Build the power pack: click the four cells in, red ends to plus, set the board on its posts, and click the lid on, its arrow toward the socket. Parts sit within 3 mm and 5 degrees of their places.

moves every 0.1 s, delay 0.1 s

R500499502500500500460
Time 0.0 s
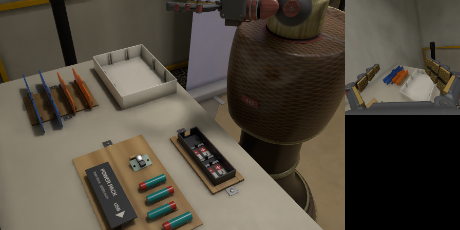C540 R498580460407509535536523590132e579479476

R500500497498500498460
R500502490496500495460
R500504481493500492500
R500507473490499488500
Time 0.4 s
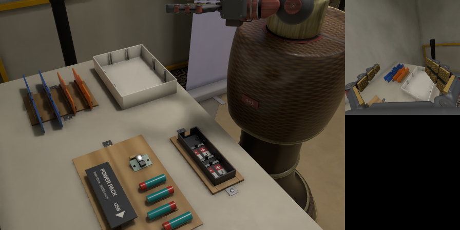C540 R498581455408517534538526589127e580477477

R500508467487499486460
R499508466487500485460
R499509466487500484467
R499509465487500484500
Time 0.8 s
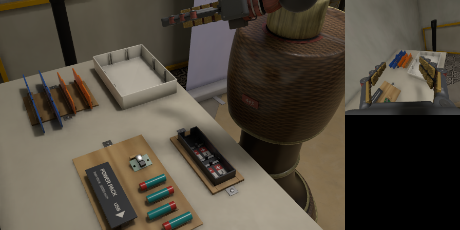C540 R498586437416546528546534582088e581473479

R500509465487500484500
R499509466487500484500
R499509466487501484500
R499509466487501483500
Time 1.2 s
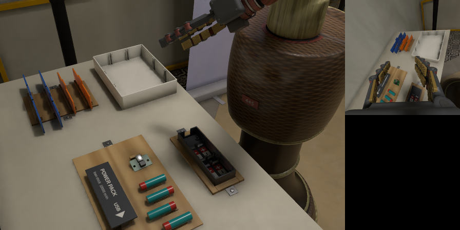C540 R498590421430569518555536575078e579470477

R499510466487501483500
R499510466487502484500
R499510466488502484500
R499510466488502483500
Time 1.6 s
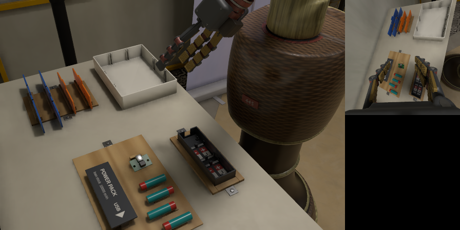C540 R497594407447584508565535568078e574469471

R498511467488502483500
R498511467488502483500
R499511467489502483500
R499511466489503483500
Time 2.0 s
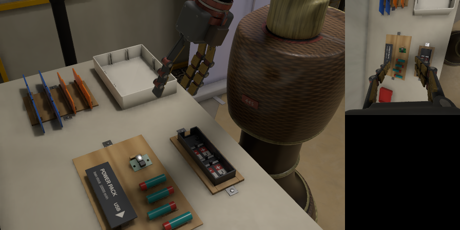C540 R496599392470595494575528560078e565468463

R499512466489503483500
R499512467489502482500
R500512467490502482500
R500512466490503482500
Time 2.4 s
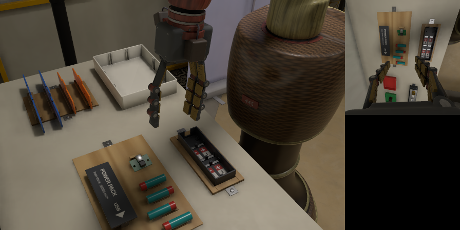C540 R495605376494598481583515553078e553473453

R500512469491503483500
R500510473491502485500
R500506480493501488500
R502504488496501492500
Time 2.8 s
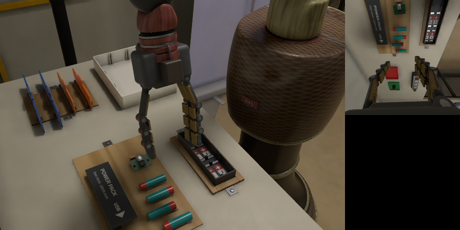C540 R494610362516594469587501549078e542481446

R502502495497501496500
R502500500498500498500
hold
hold
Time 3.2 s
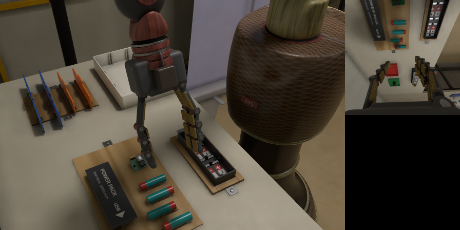C540 R495610361518593467587500548078e541483445

hold
hold
hold
R501497503
hold
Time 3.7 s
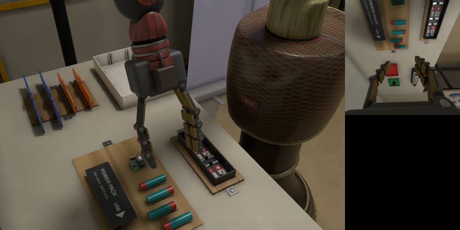C540 R495610361518593468587500549078e541483445

hold
hold
hold
R500500502
R500506502e498512498
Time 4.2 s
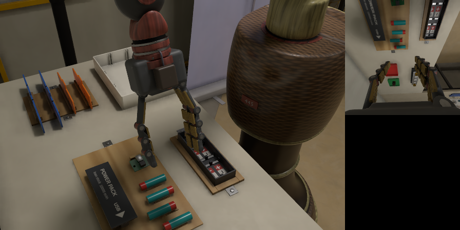C540 R495611362518593468587500549078e541483445

R500513502e499520498
R501520502e498526498
R500523501e497528497
R500528501e496530495
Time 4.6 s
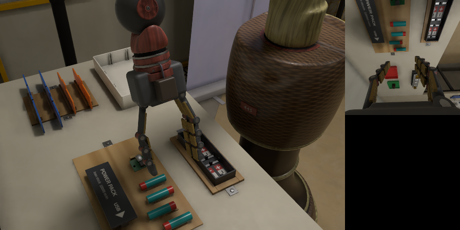C540 R495620362518593468587500549078e541492445

R500526501e496528495
R500520501e498524497
R500518502e498523497
R501519502e498523497
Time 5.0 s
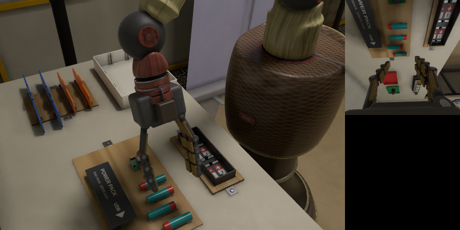C540 R495631362518593468587500549078e540502445

R500519502e498523497
R500518501e498523497
R500516501e498522498
R500512501e500520499
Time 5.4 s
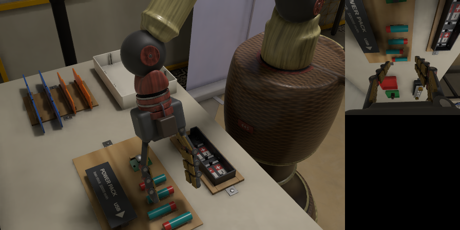C540 R495639362518593468587500549078e541511445

hold
hold
R500497501
hold
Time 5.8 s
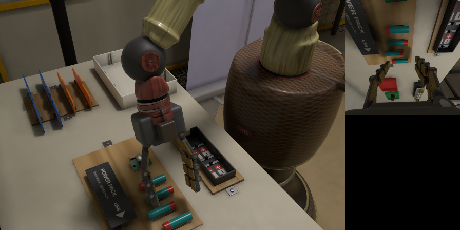C540 R495640362518593468587500549078e541513445

hold
R499504492500499500500
R499510484
R500515484500499500500
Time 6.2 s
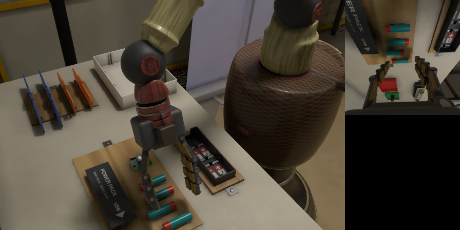C540 R495643358518593468587500549078e539516442

R502516489
R504514494
R503510497
R501505499
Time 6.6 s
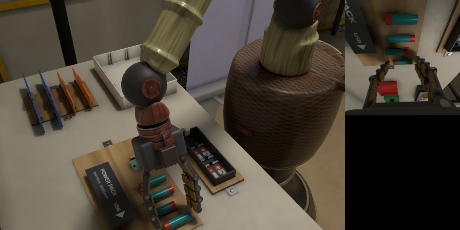C540 R496650354519593468587500550078e538520438

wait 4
R500498502500500500477
hold
hold
hold
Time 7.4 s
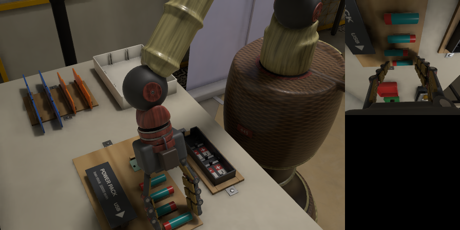C540 R496650354519593468587500550077e538520438

hold
hold
hold
hold
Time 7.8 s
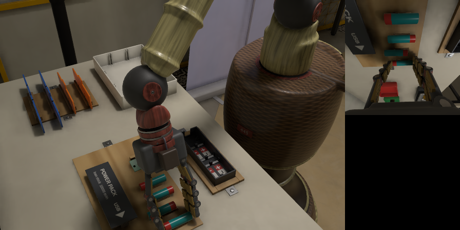C540 R496650354519593468587500550065e538520438

hold
hold
R500497501
R501488501
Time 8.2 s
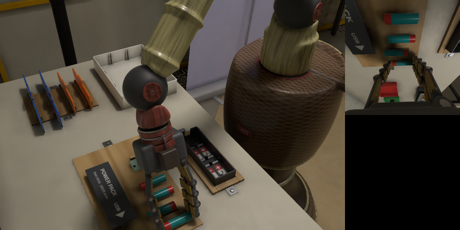C540 R496650354519593468587500550064e538520438

R502478503500503499500
R507472512504514496500
R514475523508526493500
R519484530511535492500
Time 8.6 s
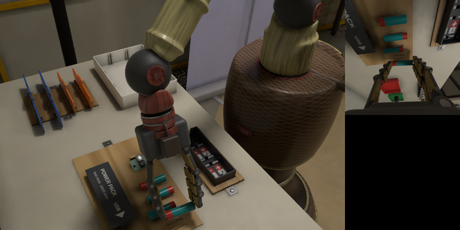C540 R500640360516594470597491524064e543512444

R521495533512539491500
R521500533512541491500
R521501533512542491500
R522500533511542492500
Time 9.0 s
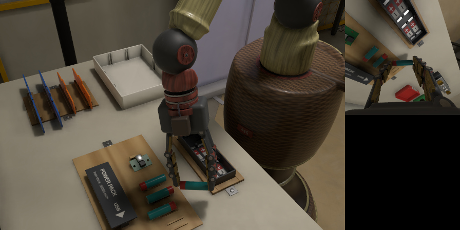C540 R508640373513596476593480468064e551505451

R521499533510541493500
R519499530509537495500
R516499526508532496500
R512500518506523497500
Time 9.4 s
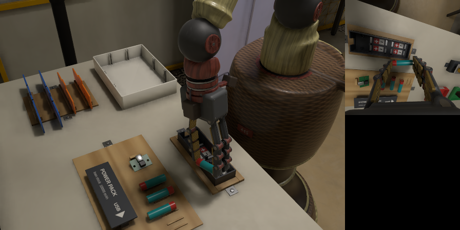C540 R516640385509598482559481422064e558500457

R507499511503514498500
R503499506501507499500
hold
hold
